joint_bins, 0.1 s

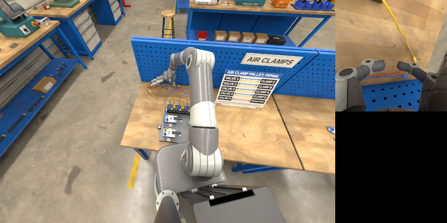R joints 14 63 15 67 -11 66 -106, 734 31 94, -5 34 -94, 21 92 32, 26, tips 0 -26 158, 30 125 157, 0 24 160, -30 122 159. Torso joints 876. Base. Camera 7 144 890, 51 -10 -85, -19 -98 0

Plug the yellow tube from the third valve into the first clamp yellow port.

118 130 128 127 122 114 127 43 128 128 128 128 128 128 128 128 128 128 128 128 128 128 128 128
